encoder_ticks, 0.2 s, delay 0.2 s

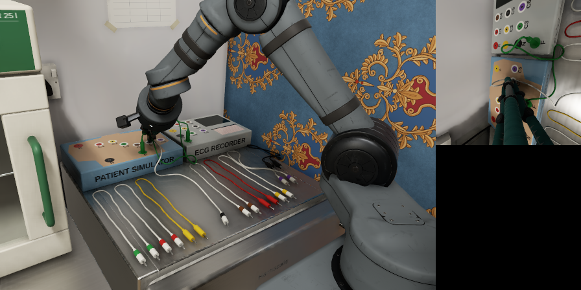R joints 35 -60 35 104 -95 33 139, 736 11 88, 71 -19 -68, -56 -74 -38, 13. Torso joints 699. Camera -55 392 451, 72 -56 -41, -60 -80 5
2446,1365,2449,3227,964,2420,3628,13,699

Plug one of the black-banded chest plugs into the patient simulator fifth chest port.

2459,1352,2477,3217,945,2416,3654,0,699
